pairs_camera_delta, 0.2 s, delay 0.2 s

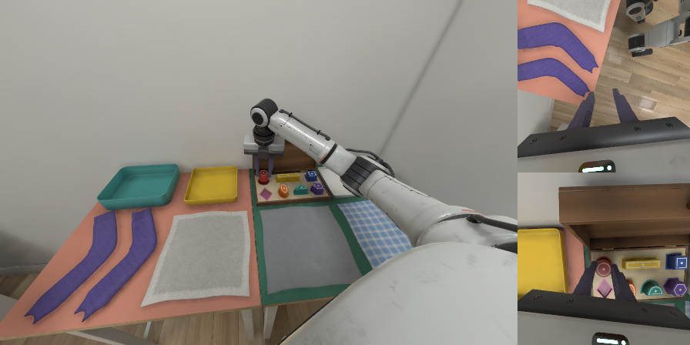R 19 2 674, 1 65 76, 100 6 -7, 36. L -427 233 249, 0 77 63, 52 54 -66, 44. Base. Head -31 39. Camera 1273, 0 -77 -64

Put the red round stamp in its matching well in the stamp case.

R: position x=+0 y=+4 z=+6 grip=-10 | base forward=+0 left=+0 turn_left=+0.0
